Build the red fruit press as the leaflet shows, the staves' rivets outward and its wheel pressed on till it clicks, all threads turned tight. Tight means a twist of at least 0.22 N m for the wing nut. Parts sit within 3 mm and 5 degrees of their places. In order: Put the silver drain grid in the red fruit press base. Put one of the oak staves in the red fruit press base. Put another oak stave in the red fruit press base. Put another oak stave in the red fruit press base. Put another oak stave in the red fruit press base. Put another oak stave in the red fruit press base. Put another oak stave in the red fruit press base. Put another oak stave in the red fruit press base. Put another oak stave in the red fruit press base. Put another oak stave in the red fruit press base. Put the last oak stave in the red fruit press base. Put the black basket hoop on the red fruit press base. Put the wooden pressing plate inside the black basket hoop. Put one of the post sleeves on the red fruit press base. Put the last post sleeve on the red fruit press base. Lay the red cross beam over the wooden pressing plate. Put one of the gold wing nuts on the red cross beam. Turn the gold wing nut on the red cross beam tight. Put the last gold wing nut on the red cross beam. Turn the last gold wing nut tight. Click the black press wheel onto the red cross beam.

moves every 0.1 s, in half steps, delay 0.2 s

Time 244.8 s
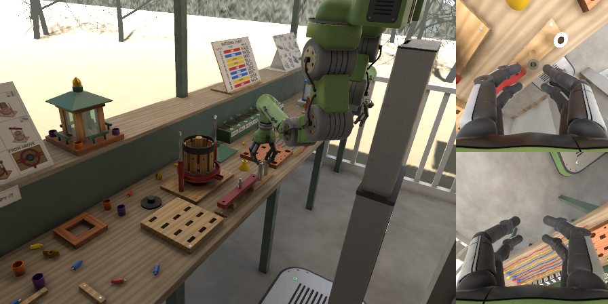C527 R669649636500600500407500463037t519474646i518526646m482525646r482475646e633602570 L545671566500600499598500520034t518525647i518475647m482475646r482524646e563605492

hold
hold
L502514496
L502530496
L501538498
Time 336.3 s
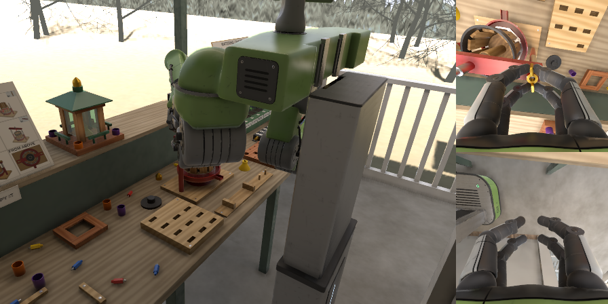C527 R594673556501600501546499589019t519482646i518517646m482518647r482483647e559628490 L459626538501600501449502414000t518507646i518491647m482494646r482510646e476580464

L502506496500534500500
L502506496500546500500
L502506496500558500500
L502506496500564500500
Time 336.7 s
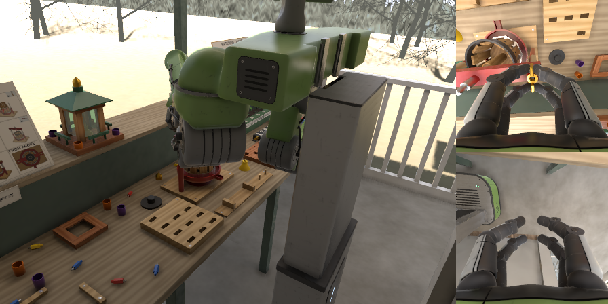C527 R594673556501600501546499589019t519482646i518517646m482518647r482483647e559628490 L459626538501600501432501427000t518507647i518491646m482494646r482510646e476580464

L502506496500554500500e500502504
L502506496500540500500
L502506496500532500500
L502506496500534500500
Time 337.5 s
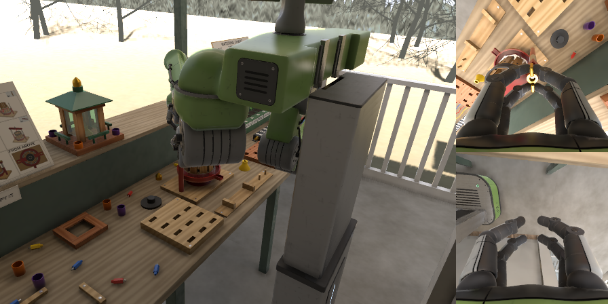C527 R594673556501600501546499589019t519482646i518517646m482518647r482483647e559629490 L459626538501600500401501489000t518507646i518491646m482494646r482510646e476578464

L502506496500518500500t500497499i500505499m500504499r500496499
Lt500501500i500499500m500499500r500501500
Lt500501500i500499500m500499500r500501500
Lt500502500i500498500m500498500r500501500
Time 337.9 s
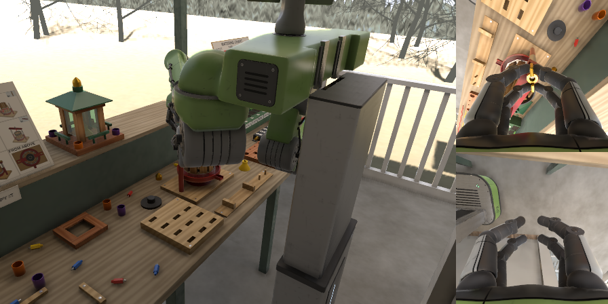C527 R594673556501600501546499589019t519482646i518517646m482518647r482483647e559629490 L459626538501600500400501509001t518508647i518490647m482493647r482511646e476577464

Lt500502500i500498500m500498500r500502500
Lt500503500i500496500m500496500r500503500
R502498496 Li500498500
Lt500502500m500496500
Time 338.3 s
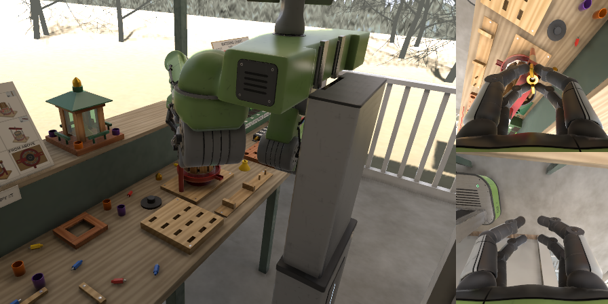C527 R594673556501600500546499589019t519482646i518517646m482518647r482483647e559629490 L459627538501600500400501510006t518510647i518488647m482491647r482513646e476577464

Lt500502500r500499500
L499498497t500503500i500499500m500497500r500499500
L495496497507500499500t500508500i500493500m500492500r500506500
L489492494516500499500t500512500i500488500m500487500r500512500
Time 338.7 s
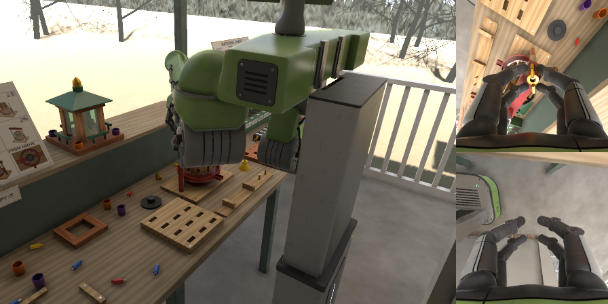C527 R595673556501600501546499589019t519482646i518517646m482518647r482483647e559629490 L459627538501600500400501510011t518513647i518486647m482487647r482515646e476577464

Re502492501 L489492492528500499500t500515500i500484500m500484500r500516500
L489488490536500496500
L488488489540500496500r500506500
L489488490539500496500
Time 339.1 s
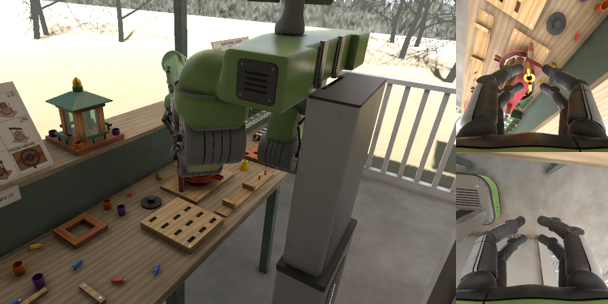C527 R595673556501600500546499589019t519482646i518517646m482518647r482483647e559628489 L457625538502599514401500510040t518528647i518473647m482473647r482528647e475588456

L493492492531500496500
L498494495522500498500
L500496496512500499500
hold
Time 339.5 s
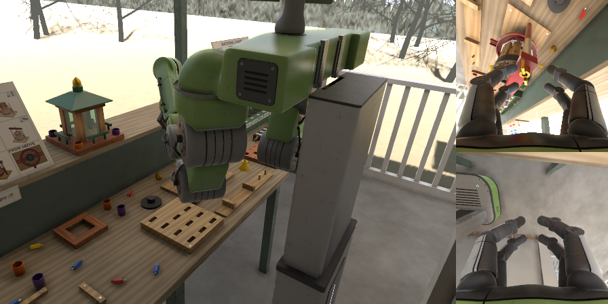C527 R595673556501600501546499589019t519482646i518517646m482518647r482483647e559628490 L455623537504592539401500510047t518531647i518469647m482469647r482531647e475601447

hold
hold
hold
L489496492
L475494491
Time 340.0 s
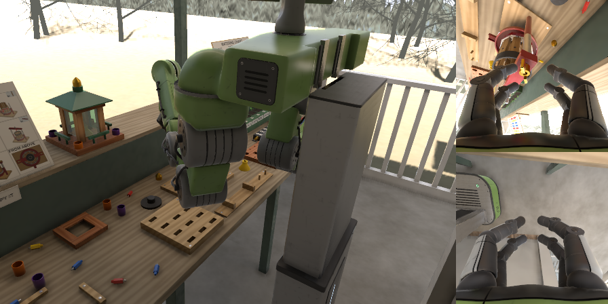C527 R595673556501600500546499589019t519482646i518517646m482518647r482483647e559628490 L455623537504591542401500510047t518532647i518468647m482469647r482531647e475602446

L462494500
L455498512i500502499
L464498529i500504499
L482498543i500506499
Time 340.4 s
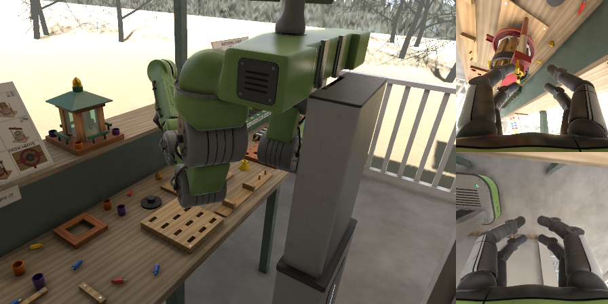C527 R595673556501600501546499589019t519482646i518517646m482518647r482483647e559628490 L451622537504591541401500510050t518532647i518465647m482469647r482531647e472601447

L507498547i500507499
L530498538i500505499
L546498520
L551500498i500498501
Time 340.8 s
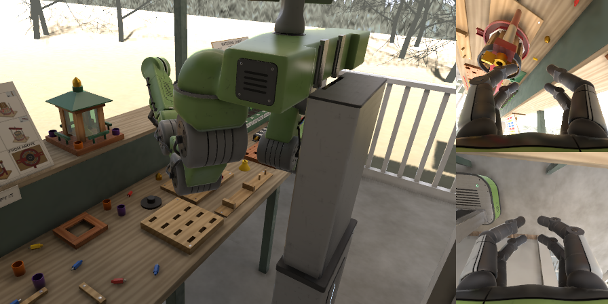C527 R594673556501600501546499589019t519482646i518517646m482518647r482483647e558628490 L446622545505591541401500510045t518532647i518470646m482469647r482531647e469595453

L545500474i500495501
L532502456i500493502
L511502449i500491502
L489502449i500491502
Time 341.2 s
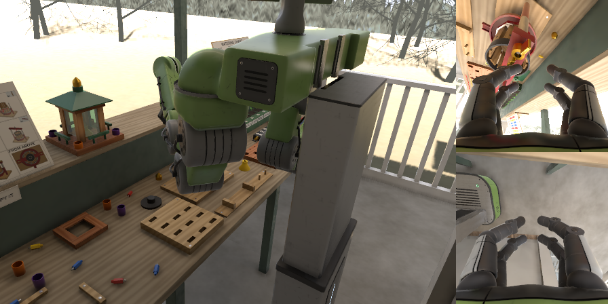C527 R595673556501600500546499589019t519482646i518517646m482518647r482483647e558628490 L455622546504591542401500510040t518532647i518476645m482469647r482531647e474597453

L466500462
L452500479i500498500
L452498506498502499500i500501500
L459498526i500504499
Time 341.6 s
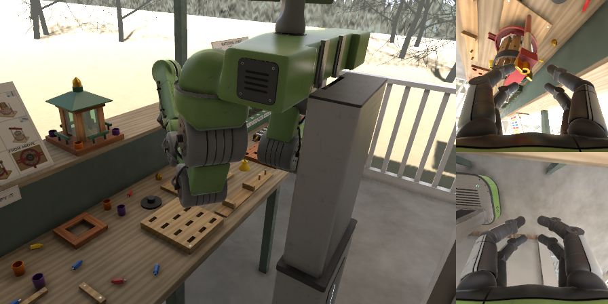C527 R595673556501600500546499589019t519482646i518517646m482518647r482483647e559628489 L454623537504591542400500510051t518532647i518464648m482469647r482531647e474602446

L478498541i500506499
L500498547i500508499
L524498540i500507499
L543498525i500503500
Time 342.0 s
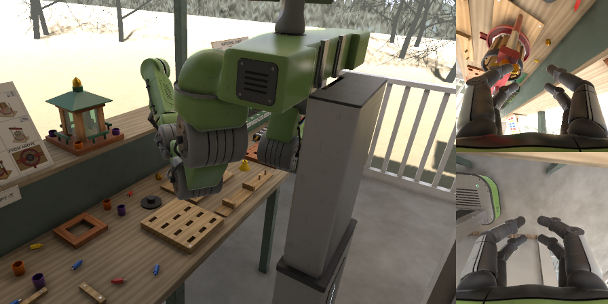C527 R594673556501600501546499589019t519482646i518517646m482518647r482483647e559628490 L446623542505591541401501511052t518532647i518463647m482469647r482531647e469597451

L551500502
L549500481i500497501
L535502460i500494501
L517502450i500492501
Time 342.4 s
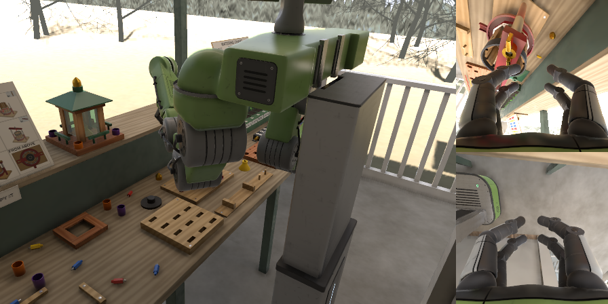C527 R595673556501600500546499589019t519482646i518517646m482518647r482483647e558628490 L454622547505591541401500511040t518532647i518475645m482469647r482531647e473597453

L492502451i500492501
L471500457500500500500i500495501
L454500476i500498500
L450500496
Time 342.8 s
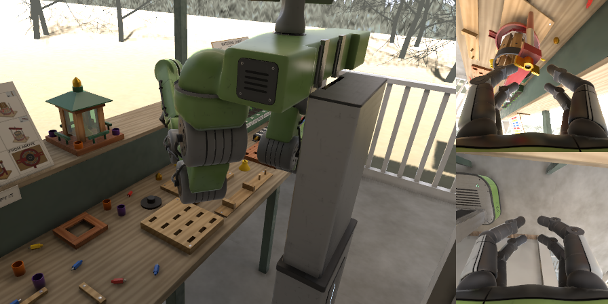C527 R595673556501600500546499589019t519482646i518517646m482518647r482483647e559628489 L457623540505591542401500511048t518532647i518468647m482469647r482531647e475602448

L457498520i500503500
L473498538i500505500
L494498546i500507499
L517498545i500508499
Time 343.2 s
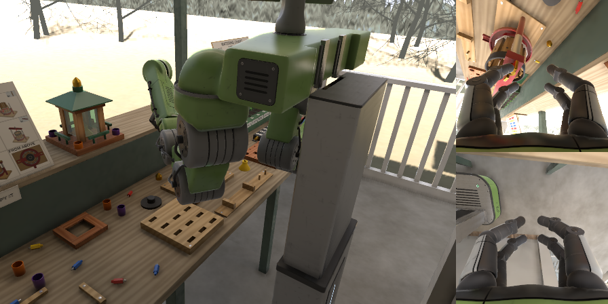C527 R595673556501600501546499589019t519482646i518517646m482518647r482483647e559628490 L447623540505591541401501511054t518532647i518462647m482469647r482531647e469598450

L539498530
L552498509
L550500486
L543500466i500495501
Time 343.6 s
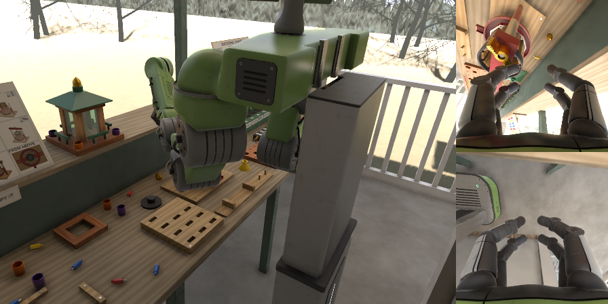C527 R594673556501600500546499589019t519482646i518517646m482518647r482483647e559628490 L449623547505591541401500511043t518532647i518473646m482469647r482531647e470595454

L521502452i500493502
L499502447i500492502
L474502455i500493501
L458500469
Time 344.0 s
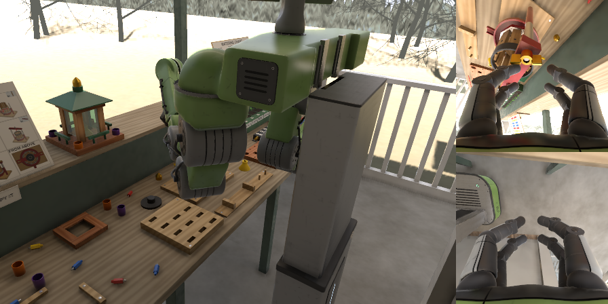C527 R595673556501600500546499589019t519482646i518517646m482518647r482483647e559628489 L457623543504591542401500511043t518532647i518472646m482469647r482531647e475600450

L452500493
L454498514i500503499
L471498534i500505499
L487498545i500507499
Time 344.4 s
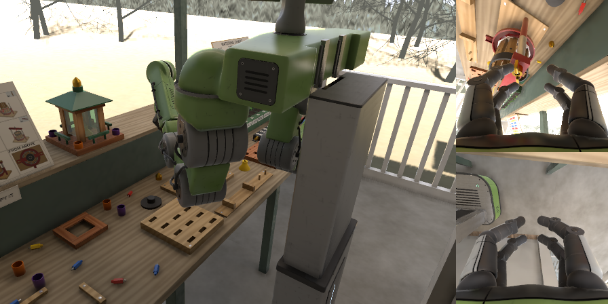C527 R595673556501600501546499589019t519482646i518517646m482518647r482483647e559628489 L450623537505591542401500510053t518532647i518462647m482469647r482531647e472602447

L507498542i500508499
L517498532i500505500
L517498516
hold
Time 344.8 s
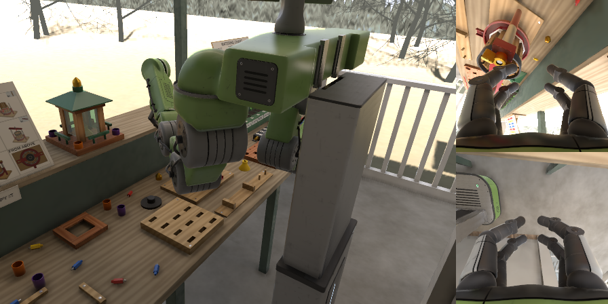C527 R594673556501600501546499589019t519482646i518517646m482518647r482483647e559628490 L446623545505591541401501511046t518532647i518469646m482469647r482531647e469596453

Li500497501
Li500496501
L502498496t500496500i500501501m500503500r500497500
L502486496t500491500i500507501m500509500r500492500
